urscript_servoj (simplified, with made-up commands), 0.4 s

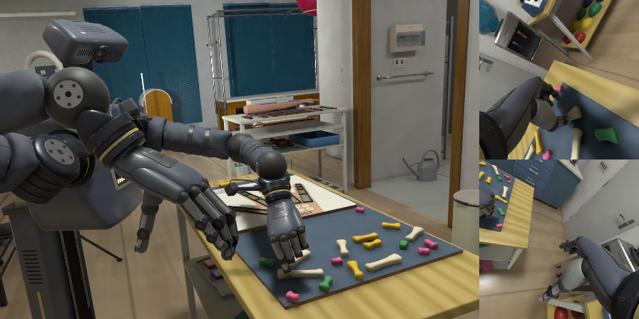R joints 37 120 -27 122 105 -53 20, 398 -434 250, 0 0 -100, 100 0 0, 96, tips 15 -12 123, 21 106 124, 4 106 125, -13 107 122, -28 104 102. L joints 75 11 -83 87 74 -55 -17, 519 -127 49, 20 1 -98, -4 100 0, 19, tips 15 -23 124, 15 -71 125, 6 -44 74, -10 -40 66, -22 -39 60. Torso joints 549. Base. Camera 542 -878 463, -14 96 -23, 99 12 -8
right: servoj([0.6409, 2.0961, -0.4743, 2.1362, 1.8373, -0.9199, 0.3471])
right: rq_move(0)
right: set_thumb([0.015, -0.012, 0.123])
right: set_index([0.021, 0.106, 0.124])
right: set_middle([0.004, 0.106, 0.125])
right: set_ring([-0.013, 0.107, 0.122])
right: set_little([-0.028, 0.104, 0.102])
left: servoj([1.3161, 0.1926, -1.4412, 1.5105, 1.2998, -0.9629, -0.2944])
left: rq_move(203)
left: set_thumb([0.015, -0.023, 0.124])
left: set_index([0.015, -0.071, 0.125])
left: set_middle([0.006, -0.044, 0.074])
left: set_ring([-0.010, -0.040, 0.066])
left: set_little([-0.022, -0.039, 0.060])
set_torso([0.549])
set_base([0.000, 0.000, 0.0000])

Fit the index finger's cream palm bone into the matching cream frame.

right: servoj([0.6415, 2.0960, -0.4752, 2.1360, 1.8375, -0.9197, 0.3464])
left: servoj([1.3108, 0.2220, -1.4199, 1.4667, 1.3611, -0.9623, -0.4176])
left: set_middle([0.006, -0.044, 0.075])
left: set_ring([-0.010, -0.040, 0.067])
left: set_little([-0.021, -0.039, 0.060])
set_base([0.000, 0.000, -0.0001])
